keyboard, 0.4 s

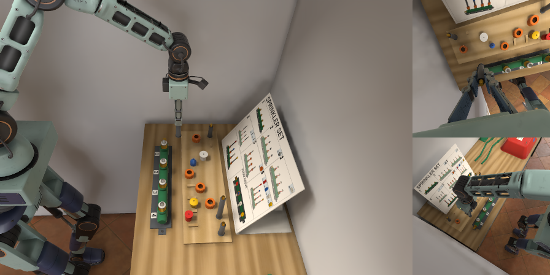R -45 718 776, 1 100 1, 8 1 -100, 16. Base. Camera 912, 6 72 69, 100 -8 0

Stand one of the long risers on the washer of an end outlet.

> a47 f3 s13 x16
